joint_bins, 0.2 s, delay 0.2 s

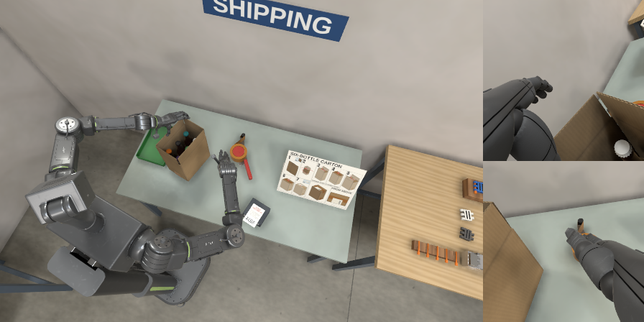R joints 41 36 -50 89 62 -58 64, 560 -96 1054, -21 69 -70, 91 -12 -40, 25, tips 46 87 63, 22 120 81, 4 129 86, -15 122 82, -34 103 72. L joints 78 49 -98 94 48 -23 48, 619 145 1119, 22 -25 -94, -87 40 -30, 81, tips 13 31 89, 17 -110 90, 4 -110 91, -11 -111 87, -25 -104 72. Torso joints 932. Base. Camera 126 -495 2370, 35 19 -91, 49 -87 0

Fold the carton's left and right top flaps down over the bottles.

132 127 121 130 126 131 99 79 128 128 128 128 128 128 128 128 128 128 128 128 128 128 128 136 123 123 125 144 113 123 255 128 128 128 128 128 128 128 128 128 128 128 128 128 128 128 128 128 128 128
